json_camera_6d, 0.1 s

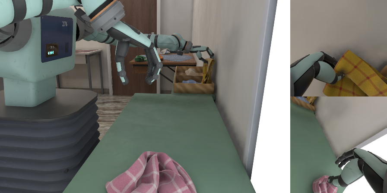R -17 -37 448, 1 96 29, 96 -9 26, 36, tips 13 15 105, 18 64 106, 4 63 105. L 320 -173 1110, 53 82 23, -84 46 28, 1, tips 12 -37 102, 18 -50 104, 3 -51 105. Base. Camera 297, -1 -96 -29
{"right": {"position": [-0.017, -0.037, 0.448], "rotation": [-0.272, -0.277, 0.921, 0.962, -0.092, 0.257], "gripper": 0.036, "thumb": [0.013, 0.015, 0.105], "index": [0.018, 0.064, 0.106], "middle": [0.004, 0.063, 0.105]}, "left": {"position": [0.320, -0.173, 1.110], "rotation": [-0.124, 0.347, -0.930, -0.839, 0.464, 0.285], "gripper": 0.001, "thumb": [0.012, -0.037, 0.102], "index": [0.018, -0.050, 0.104], "middle": [0.003, -0.051, 0.105]}, "base": [0.000, 0.000, 0.000]}

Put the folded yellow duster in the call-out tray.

{"right": {"position": [-0.017, -0.037, 0.448], "rotation": [-0.272, -0.278, 0.921, 0.962, -0.093, 0.256], "gripper": 0.036, "thumb": [0.013, 0.015, 0.105], "index": [0.018, 0.064, 0.106], "middle": [0.004, 0.063, 0.105]}, "left": {"position": [0.314, -0.170, 1.111], "rotation": [-0.124, 0.347, -0.930, -0.839, 0.464, 0.285], "gripper": 0.000, "thumb": [0.014, -0.047, 0.098], "index": [0.018, -0.042, 0.101], "middle": [0.003, -0.047, 0.103]}, "base": [0.000, 0.000, 0.000]}
